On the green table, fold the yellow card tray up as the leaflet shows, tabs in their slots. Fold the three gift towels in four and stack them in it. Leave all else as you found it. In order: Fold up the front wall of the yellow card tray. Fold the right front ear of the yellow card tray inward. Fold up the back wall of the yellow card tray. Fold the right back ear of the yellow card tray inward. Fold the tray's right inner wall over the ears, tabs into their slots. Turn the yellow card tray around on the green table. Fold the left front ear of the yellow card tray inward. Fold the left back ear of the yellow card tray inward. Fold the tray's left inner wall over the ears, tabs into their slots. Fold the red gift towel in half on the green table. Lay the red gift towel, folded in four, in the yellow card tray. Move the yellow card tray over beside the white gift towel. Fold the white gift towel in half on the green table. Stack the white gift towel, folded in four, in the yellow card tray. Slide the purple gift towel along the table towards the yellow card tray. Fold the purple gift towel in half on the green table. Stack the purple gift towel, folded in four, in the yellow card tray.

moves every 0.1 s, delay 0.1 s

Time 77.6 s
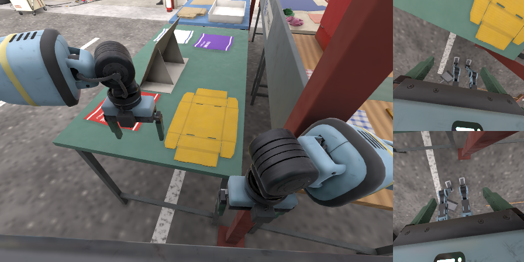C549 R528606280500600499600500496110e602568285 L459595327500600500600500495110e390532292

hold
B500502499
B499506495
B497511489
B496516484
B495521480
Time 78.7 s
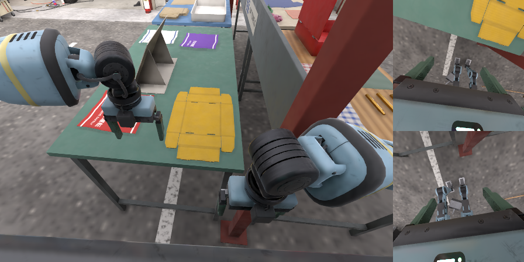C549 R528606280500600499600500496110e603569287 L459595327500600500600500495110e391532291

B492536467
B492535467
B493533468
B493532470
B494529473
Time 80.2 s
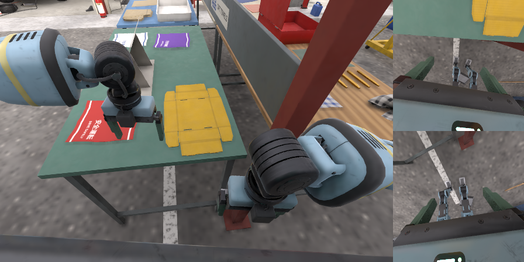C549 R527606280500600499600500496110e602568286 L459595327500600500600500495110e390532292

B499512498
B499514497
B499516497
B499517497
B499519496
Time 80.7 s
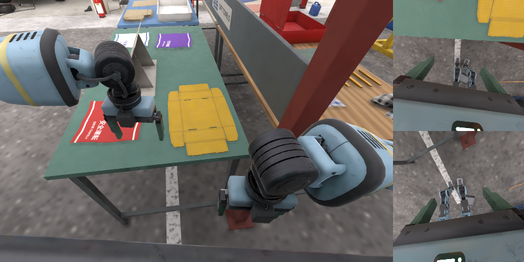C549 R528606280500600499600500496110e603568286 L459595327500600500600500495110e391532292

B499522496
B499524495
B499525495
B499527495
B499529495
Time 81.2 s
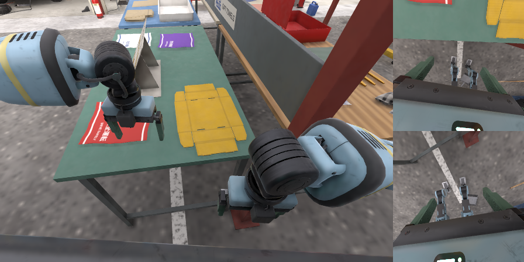C549 R528606280500600499600500496110e604568286 L459595327500600500600500495110e392532292

B498530494
B498531494
B498532494
B499534493
B499535493
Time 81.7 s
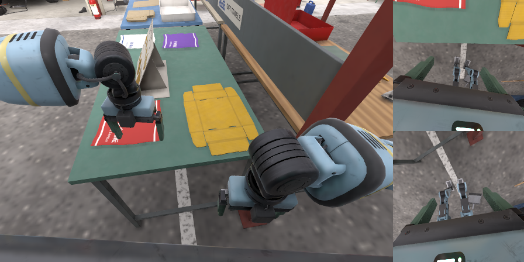C549 R528606280500600499600500496110e604569286 L459595327500600500600500495110e392532292

B498536493
B498537493
B498538492
B498539492
B498539493
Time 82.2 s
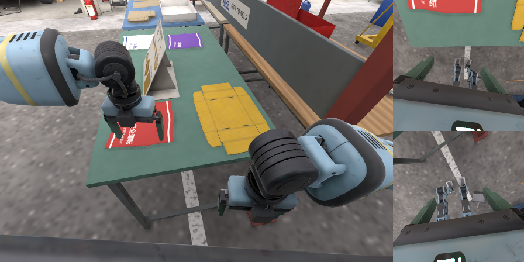C549 R528606280500600499600500496110e604568286 L459595327500600500600500495110e392532292

B498539493
B498540492
B498540492
B498540492
B498540492
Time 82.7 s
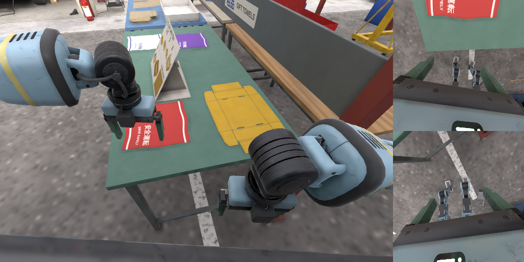C549 R528606280500600499600500496110e604569286 L459595327500600500600500495110e392532292

B498540492
B498539493
B499539493
B499539493
B498538492
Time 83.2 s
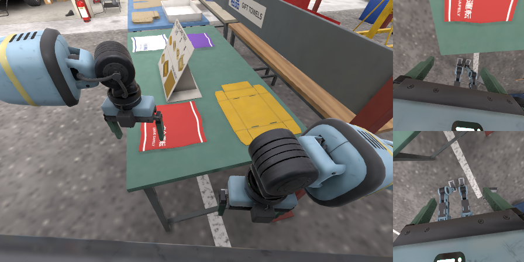C549 R528606280500600499600500496110e604569286 L459595327500600500600500495110e392532292

B498537492
B498535493
B498535494
B498534494
B499533494
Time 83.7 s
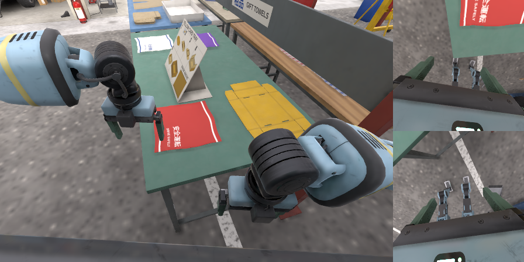C549 R528606280500600499600500496110e604568286 L459595327500600500600500495110e392532292

B499531494
B499530494
B498528494
B498526495
B499525495
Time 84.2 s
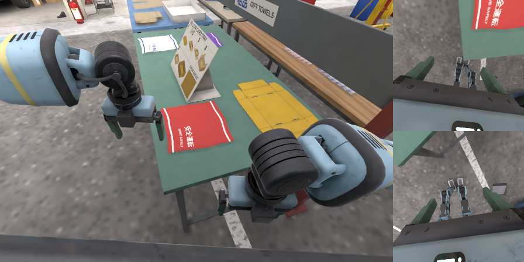C549 R528606280500600499600500496110e604568286 L459595327500600500600500495110e392532292

B499524495
B499521496
B499519497
B499517497
B499516497
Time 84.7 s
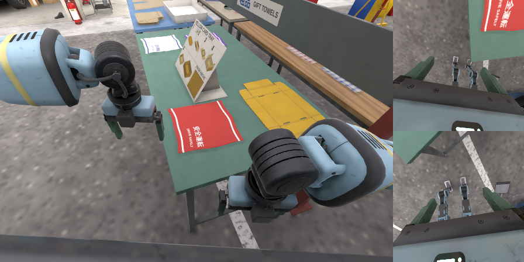C549 R528606280500600499600500495110e603568286 L459595327500600500600500495110e391532292

B499514497
B500511497
B500509498
B500507499
B499504499
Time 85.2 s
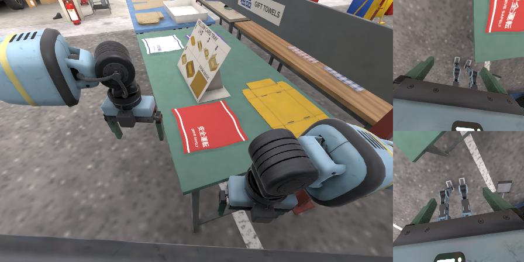C549 R528606280500600499600500495110e602568285 L459595327500600500600500495110e391532292

hold
hold
hold
hold
hold
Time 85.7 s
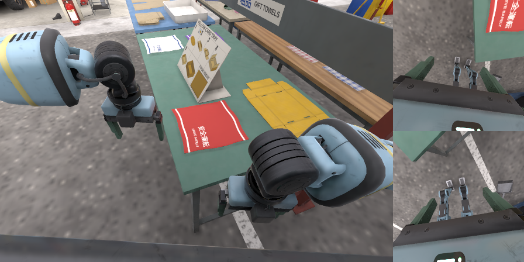C549 R528606280500600499600500496110e602568285 L459595327500600500600500495110e390532292

hold
hold
hold
B503498499
B512492495
B524484489
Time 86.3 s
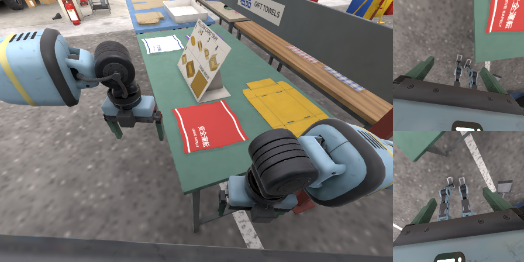C549 R528606280500600499600500496110e602569286 L459595327500600500600500495110e391533293

B536477484
B544472481
B547469480
B546469480
B541472482
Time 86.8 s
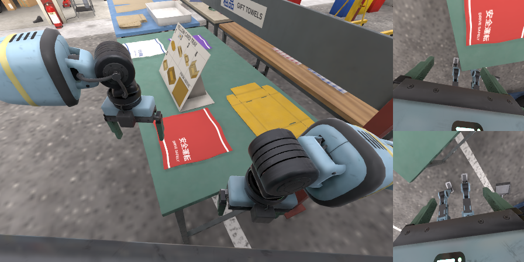C549 R528606280500600499600500495110e602568285 L459595327500600500600500495110e390532292

B534478485
B523485490
B510493495
hold
B499501500
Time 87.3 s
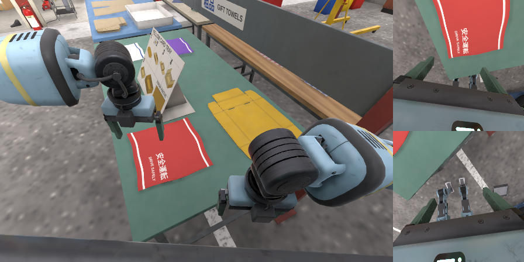C549 R527606280500600499600500496110e601568284 L459595327499600500600501495110e390532291

B501500500
B503499499
B504497498
B505497498
B505497498
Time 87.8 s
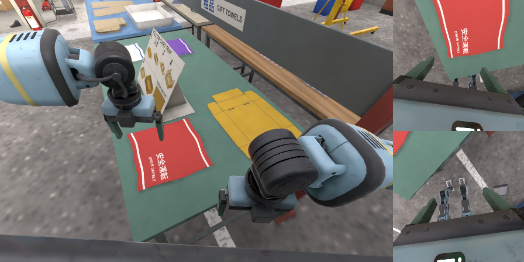C549 R528606280500600499600500496110e602568285 L459595327500600500600500495110e390532292

B505496498
B506496497
B507496497
B507496497
B508495497
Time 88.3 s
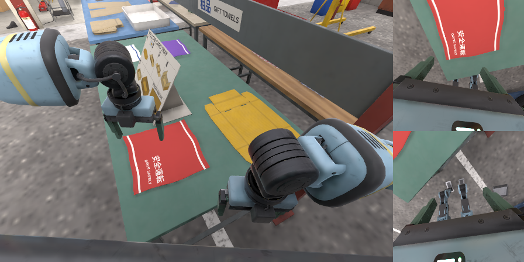C549 R528606280500600499600500496110e602569286 L459595327500600500600500495110e390532292

B508495496
B508495496
B508494496
B509494497
B509494496
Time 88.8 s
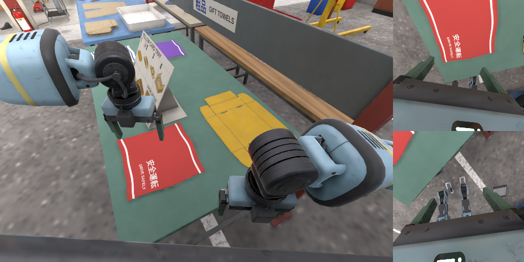C549 R528606280500600499600500496110e602568285 L459595327500600500600500495110e390532292

B509494496
B509495496
B509495496
B509494496
B508494496
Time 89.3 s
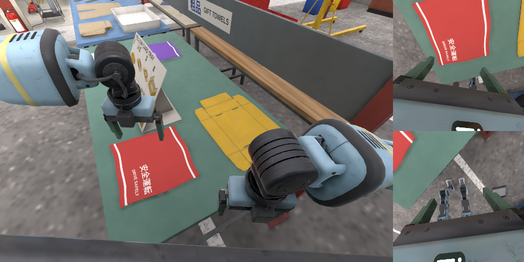C549 R528606280500600499600500496110e602569286 L459595327500600500600500495110e390532292

B508495497
B508495497
B508495497
B507495497
B507496497
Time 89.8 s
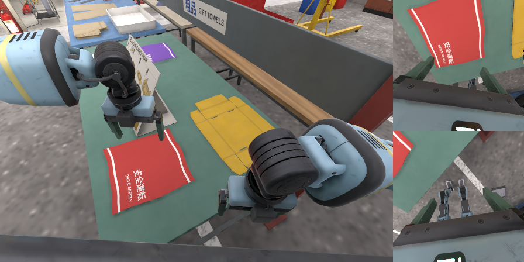C549 R528606280500600499600500496110e602569285 L459595327500600500600500495110e390532292

B506496497
B505497497
B505497498
B504497498
B503498499
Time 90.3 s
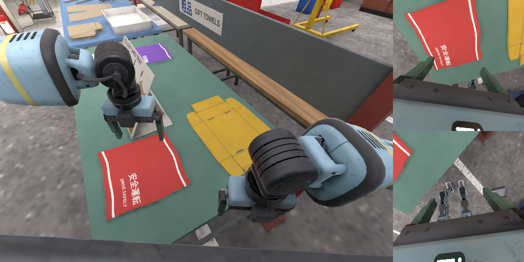C549 R528606280500600499600500496110e602568286 L459595327500600500600500495110e390532292

B503499499
B502499499
hold
hold
hold
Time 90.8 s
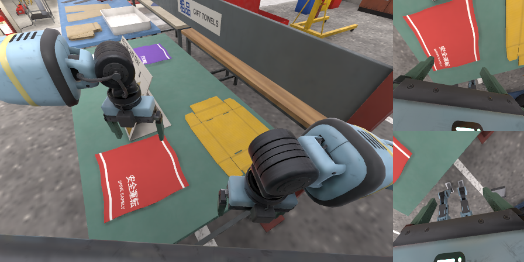C549 R528606280500600499600500496110e602568285 L459595327500600500600500495110e390532292

hold
hold
hold
hold
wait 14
B501498500
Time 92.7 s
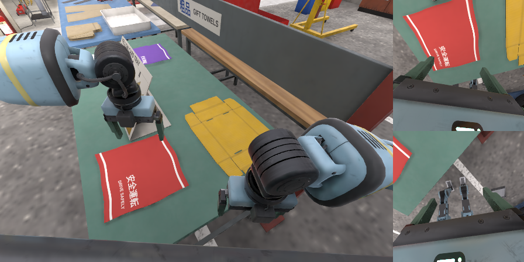C549 R528606280500600499600500496110e602568285 L459595327500600500600500495110e390532292

B505492500
B509485500
B513478500
B516473500
B518469501
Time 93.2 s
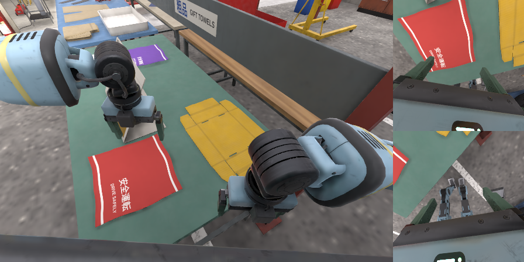C549 R528606280501600499600499495110e601569285 L459595327500600500600500495110e389532291

B519467501
B519467500
B518469500
B517472501
B515476501
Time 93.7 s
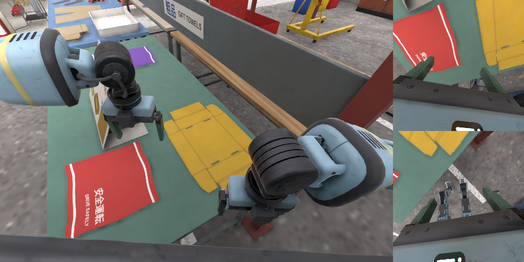C549 R527606280500600499600500496110e600568284 L459595327500600500600500495110e388532291

B511481500
B507488500
B503495500
hold
hold
